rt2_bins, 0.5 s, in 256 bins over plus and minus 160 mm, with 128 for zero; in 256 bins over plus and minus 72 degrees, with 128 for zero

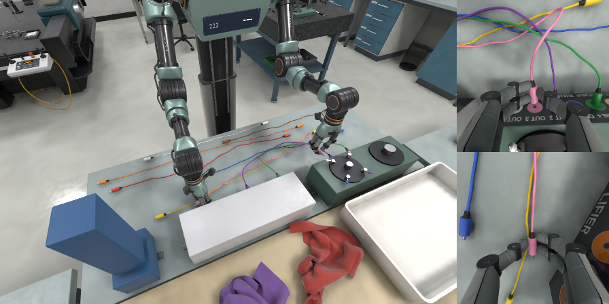R 548 -317 867, 0 0 -100, 92 39 0, 11, tips 0 -15 146, 12 13 147, -12 13 147. L 560 195 937, 1 0 -100, 11 99 0, 6, tips 0 13 145, 12 -10 145, -12 -9 145. Base. Camera 934 -335 1571, -61 22 -76, 38 93 -3

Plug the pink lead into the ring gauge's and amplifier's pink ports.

0 128 128 128 128 128 128 255 128 150 115 128 111 119 128 111 119 128 128 128 128 128 128 255 128 127 128 128 127 129 128 127 129 128 128 128
